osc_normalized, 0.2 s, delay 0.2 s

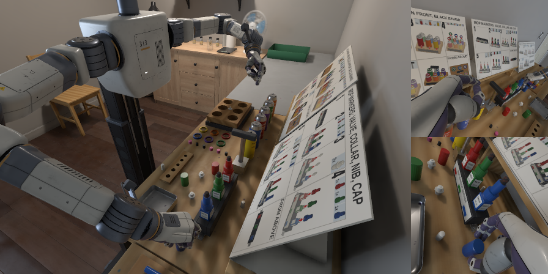R 488 -415 44, 0 1 -100, 64 77 1, 36, tips 15 21 124, 23 72 125, 6 73 126, -10 40 63, -22 40 58. L 456 153 284, -26 -72 -64, -94 34 0, 0, tips 33 -78 95, 28 -110 121, 5 -40 64, -9 -38 59, -22 -37 55. Base. Camera 684 -635 601, -37 71 -60, 89 46 -1

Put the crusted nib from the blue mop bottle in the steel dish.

[0.000, 0.001, 0.082, 0.000, 0.000, 0.000, 0.24, 0.000, 0.000, 0.000, 0.000, 0.000, 0.000, 0.000, 0.000, 0.000, 0.000, 0.001, 0.008, 0.000, 0.000, 0.000, 0.000, 0.000, 0.000, 0.000, 0.000, 0.000, 1.00, 0.000, 0.000, 0.000, 0.000, 0.000, 0.000, 0.000, 0.000, 0.000, 0.000, 0.000, 0.000, 0.000, 0.000, 0.000, 0.000, 0.000, 0.000]
